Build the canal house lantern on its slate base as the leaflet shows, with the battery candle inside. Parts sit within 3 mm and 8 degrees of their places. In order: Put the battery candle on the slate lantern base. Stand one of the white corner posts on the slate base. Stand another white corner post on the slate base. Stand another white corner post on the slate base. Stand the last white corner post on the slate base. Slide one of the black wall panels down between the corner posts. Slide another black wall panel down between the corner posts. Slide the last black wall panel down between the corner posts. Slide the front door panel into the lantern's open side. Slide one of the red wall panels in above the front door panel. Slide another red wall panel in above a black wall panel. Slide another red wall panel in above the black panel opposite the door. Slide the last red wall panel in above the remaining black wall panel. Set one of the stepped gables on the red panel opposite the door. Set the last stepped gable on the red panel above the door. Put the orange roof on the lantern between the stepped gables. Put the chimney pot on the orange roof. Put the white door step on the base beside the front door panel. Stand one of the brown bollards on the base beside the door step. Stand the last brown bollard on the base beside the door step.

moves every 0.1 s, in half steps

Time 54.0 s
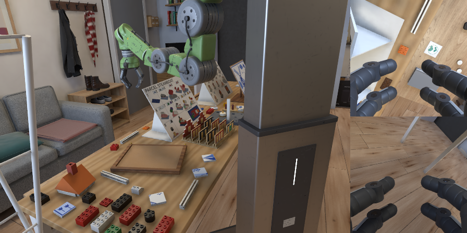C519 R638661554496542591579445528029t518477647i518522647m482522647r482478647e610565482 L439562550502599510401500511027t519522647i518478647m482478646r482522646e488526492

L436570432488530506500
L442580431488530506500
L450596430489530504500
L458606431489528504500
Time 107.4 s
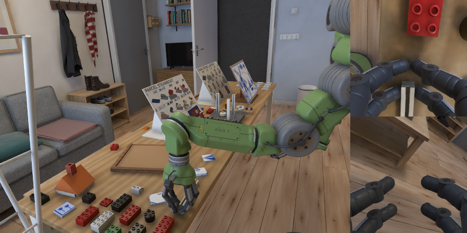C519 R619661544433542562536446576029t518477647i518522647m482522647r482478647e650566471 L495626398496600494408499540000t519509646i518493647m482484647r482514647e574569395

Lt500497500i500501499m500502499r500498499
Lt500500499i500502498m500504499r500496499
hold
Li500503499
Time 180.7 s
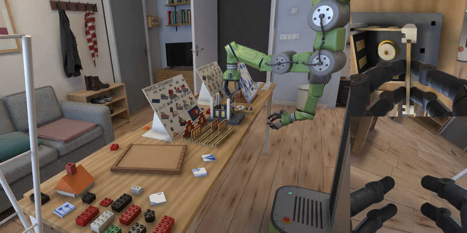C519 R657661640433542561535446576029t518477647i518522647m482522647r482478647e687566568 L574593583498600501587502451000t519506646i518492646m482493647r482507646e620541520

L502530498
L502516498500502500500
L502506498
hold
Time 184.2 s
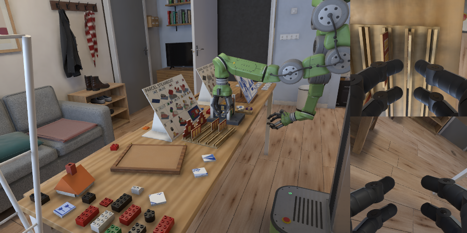C519 R657661640433542561535446576029t518477647i518522647m482522647r482478647e688566568 L553603540500600500583500444012t519514647i518486647m482486647r482514646e619547502

L502508500500502502500
hold
L502500500500500500500
hold
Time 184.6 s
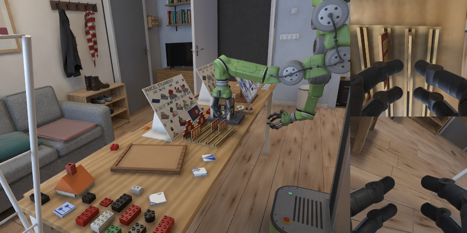C519 R657661640433542561535446576029t518477647i518522647m482522647r482478647e688566568 L553604540500600500582500443012t519514647i518486647m482486647r482514646e620548502

L502498500
hold
hold
L504498502
hold
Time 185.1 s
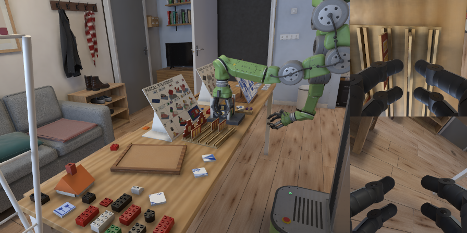C519 R657661640433542561535446576029t518477647i518522647m482522647r482478647e688566568 L553604541500600500582500443012t519514647i518486647m482486647r482514646e620548502

hold
L502500498
L502510498
L502520498
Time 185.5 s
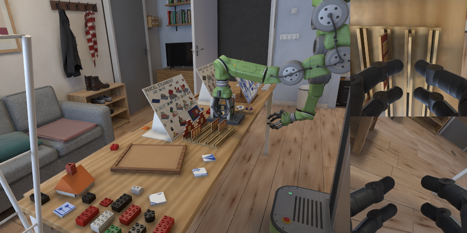C519 R657661640433542561535446576029t518477647i518522647m482522647r482478647e688566568 L553605541500600500582500443012t519514647i518486647m482486647r482514646e620548502

L500528498
L500532496
L500530496
L502526498t500497500i500503500m500503500r500498500
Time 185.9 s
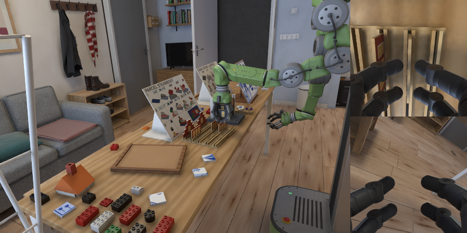C519 R657661640433542561535446576029t518477647i518522647m482522647r482478647e688566568 L553611540500600500582500443012t519514647i518486647m482486647r482514646e620551502

L502520500t500495500i500506500m500505500r500496500
L502516500t500495500
Lt500495500i500506500m500505500r500496500
L502502498t500495500i500506500m500505500r500496500
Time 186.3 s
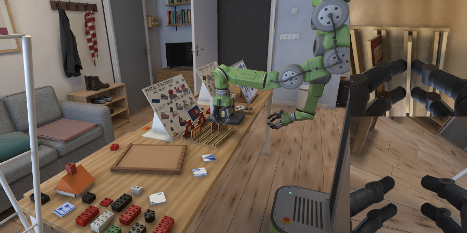C519 R657661640433542561535446576029t518477647i518522647m482522647r482478647e688566568 L553615540500600500582500443002t519509647i518491647m482490647r482511646e620552502

Lt500499499i500501499m500505500r500496500
Lt500500499m500501500r500495500
Lt500494497i500508496m500506497r500495498
Lt500487495i500518492m500515492r500486493
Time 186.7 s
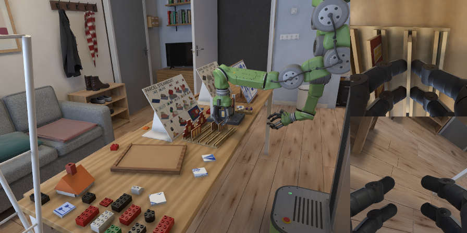C519 R657661640433542561535446576029t518477647i518522647m482522647r482478647e688566568 L553615540500600500582500443001t519509647i518491647m482491647r482508647e620552502

Lt500482492i500526487m500524487r500479488
Lt500482491i500527486m500525486r500477487
L502496500
L502484500
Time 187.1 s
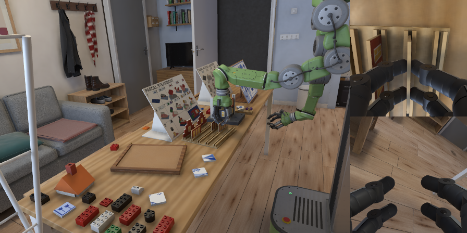C519 R657661640433542561535446576029t518477647i518522647m482522647r482478647e688566568 L553615540500600500582500443000t519507647i518493647m482493646r482507646e620552502

L502468500
L502452500m500523487
L502440500
L502432500500504500500
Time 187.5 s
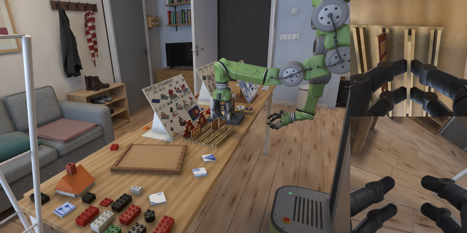C519 R657661640433542561535446576029t518477647i518522647m482522647r482478647e688566568 L553606540500600500582500443000t519507647i518493647m482493646r482507646e620549502

L502428504500510500500
L505414522500526500500
L507402541500544500500e479464527
L514404569498562498500e473466541
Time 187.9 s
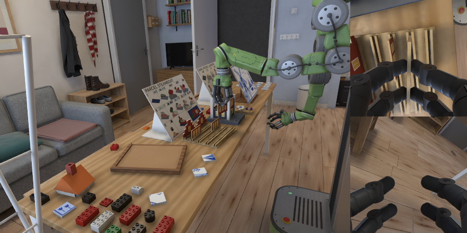C519 R657661640433542561535446576029t518477647i518522647m482522647r482478647e687566568 L554588545499600500570501429000t519507647i518493647m482493646r482507646e618541504

L519414596498572498500
L525428614500578500500
L530442621500580500500
L539456624500580500500e484458572
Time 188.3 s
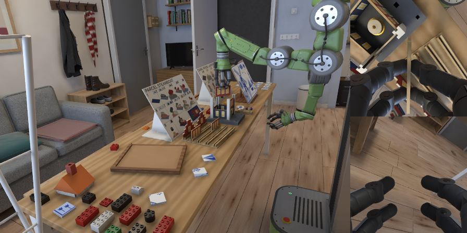C519 R657661640433542561535446576029t518477647i518522647m482522647r482478647e687566568 L559572568499600499520499402000t519507647i518493647m482493646r482507646e612533518

L543468624502576500500e492456571
L546488617502570500500e498470569
L542506604502564500500e499488564
L533526573502550500500
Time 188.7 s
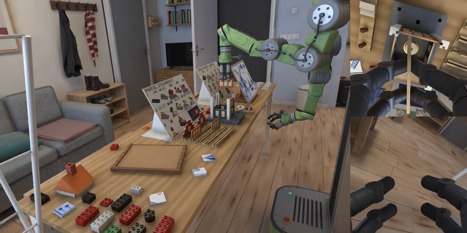C519 R657661640433542561535446576029t518477647i518522647m482522647r482478647e688566568 L568569593500600499467499405000t519507647i518493647m482493646r482507646e611525533

L519538542502534500500
L510540517502518500500
L504532502502508500500
L502518496
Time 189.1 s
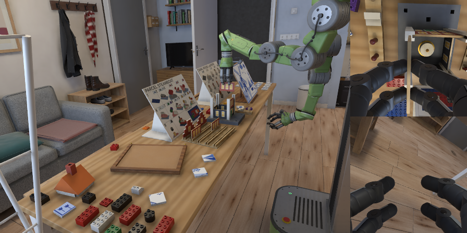C519 R657661640433542561535446576029t518477647i518522647m482522647r482478647e688566568 L571577600500600499451499413000t519507647i518493647m482493646r482507646e612530537

L500506496502500502500
L500500498
hold
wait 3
L500500496
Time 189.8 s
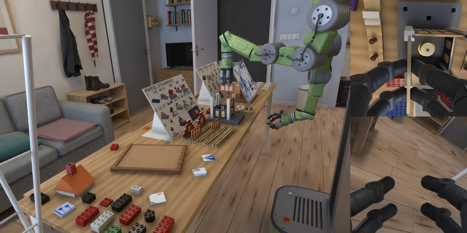C519 R657661640433542561535446576029t518477647i518522647m482522647r482478647e688566568 L570577600499600500451500413000t519507647i518493647m482493646r482507646e612531536

hold
hold
L502498496
hold
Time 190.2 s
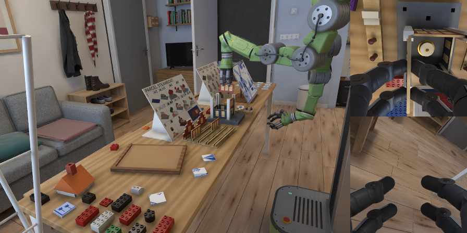C519 R657661640433542561535446576029t518477647i518522647m482522647r482478647e688566568 L570578599499600500451499413000t519507647i518493647m482493646r482507646e612531536

L500500500
L498502502
L496506502
L494506503
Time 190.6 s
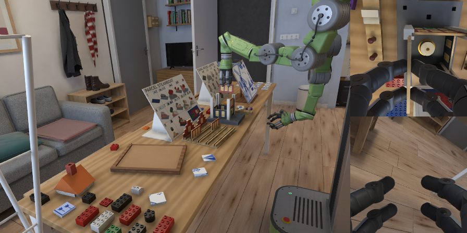C519 R657661640433542561535446576029t518477647i518522647m482522647r482478647e688566568 L569579600499600500451499413000t519507647i518493647m482493646r482507646e611531537

L496504502
L498504500
L500506500500502500500
L502508498i500525486r500477486
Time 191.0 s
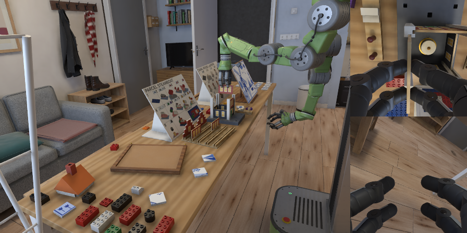C519 R657661640433542561535446576029t518477647i518522647m482522647r482478647e688566568 L569580601500600500451499413000t519507647i518493647m482493646r482507646e611531537

L502510498
L502510498
L502506498
hold
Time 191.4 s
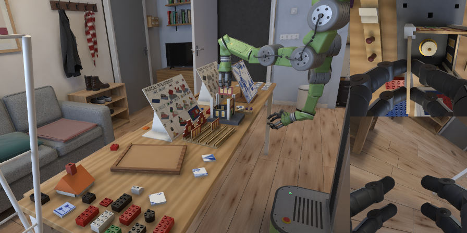C519 R657661640433542561535446576029t518477647i518522647m482522647r482478647e688566568 L569582601500600499451499413000t519507647i518493647m482493646r482507646e611533537

hold
hold
L500514498502500500500
L500534498
L500554496502500498500
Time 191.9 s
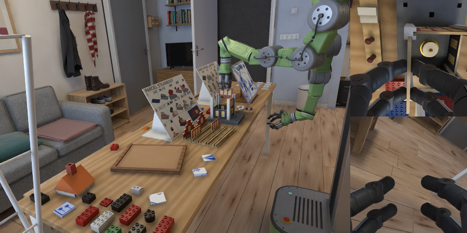C519 R657661640433542561535446576029t518477647i518522647m482522647r482478647e688566568 L569586601500600500451500413000t519507647i518493647m482493646r482507646e611535537

L500560496504500498500
L500548496
L500530496
L500516498
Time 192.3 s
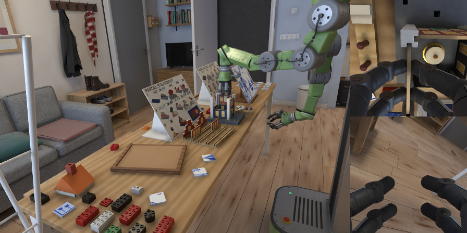C519 R657661640433542561535446576029t518477647i518522647m482522647r482478647e688566568 L569596600501600501451502413000t519507647i518493647m482493646r482507646e611540536

L502508498
L502504498
hold
hold
Lt500487494i500520491m500518491r500482491
